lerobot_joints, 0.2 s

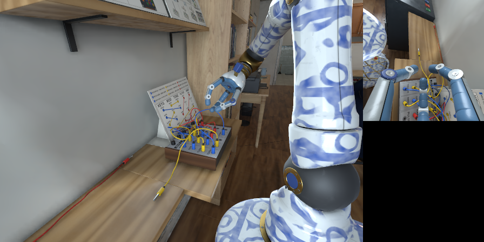R joints 49 12 -12 106 41 97 -52, 351 -172 270, 32 71 -63, 94 -33 10, 27, tips 0 -21 146, 18 11 147, -19 11 147. Torso joints 524. Base. Camera 120 356 459, 53 -76 -39, -83 -56 -4
{"j1.pos": 48.6, "j2.pos": 12.2, "j3.pos": -11.9, "j4.pos": 105.6, "j5.pos": 41.5, "j6.pos": 97.3, "j7.pos": -52.2, "grip.pos": 19, "thumb_x.pos": 0.0, "thumb_y.pos": -21.1, "thumb_z.pos": 146.4, "index_x.pos": 18.5, "index_y.pos": 10.5, "index_z.pos": 146.8, "middle_x.pos": -18.9, "middle_y.pos": 10.6, "middle_z.pos": 147.0, "t1.pos": 523.6, "forward.pos": 0.0, "left.pos": 0.0, "turn_left.pos": 0.0}

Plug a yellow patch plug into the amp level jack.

{"j1.pos": 42.6, "j2.pos": 16.0, "j3.pos": -10.1, "j4.pos": 106.9, "j5.pos": 43.4, "j6.pos": 96.1, "j7.pos": -30.9, "grip.pos": 19, "thumb_x.pos": 0.0, "thumb_y.pos": -21.6, "thumb_z.pos": 146.3, "index_x.pos": 18.4, "index_y.pos": 10.6, "index_z.pos": 146.8, "middle_x.pos": -18.8, "middle_y.pos": 10.5, "middle_z.pos": 147.0, "t1.pos": 523.5, "forward.pos": 0.2, "left.pos": 0.0, "turn_left.pos": 0.0}
